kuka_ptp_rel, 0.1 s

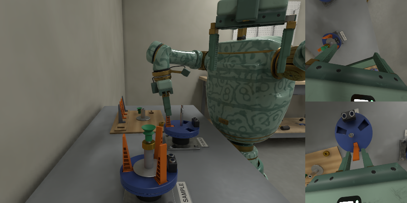R joints 106 3 -94 70 -108 108 -123, 505 41 132, -15 8 -99, 42 91 1, 32. L joints 140 48 -113 77 161 -130 102, 525 354 313, 0 0 -100, -48 88 0, 110. Torso joints 277. Base. Camera 854 599 330, -44 -86 -24, -89 46 0

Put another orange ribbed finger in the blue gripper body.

R: PTP_REL {A1 2.17, A2 -0.06, A3 0.21, A4 -0.81, A5 0.97, A6 1.86, A7 -1.39}
L: PTP_REL {A1 -0.05, A2 -0.06, A3 0.01, A4 -0.08, A5 -0.01, A6 0.01, A7 -0.03}
